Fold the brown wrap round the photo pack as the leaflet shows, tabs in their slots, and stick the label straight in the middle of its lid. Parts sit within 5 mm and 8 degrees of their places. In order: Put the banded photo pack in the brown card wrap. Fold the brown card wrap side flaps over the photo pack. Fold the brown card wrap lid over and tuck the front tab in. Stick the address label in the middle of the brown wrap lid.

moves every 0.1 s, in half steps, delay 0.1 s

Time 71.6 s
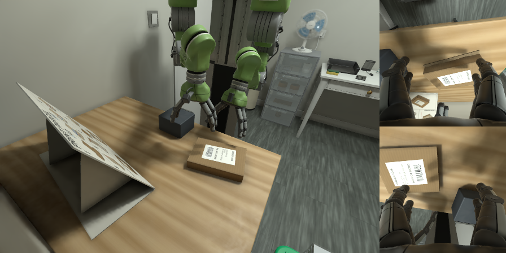C534 R507582383500600501406500533126t518426646i518574646m482574647r482426646e498540457 L539595396477594474576501435126t518574647i518426646m482426647r482574647e586573471

done
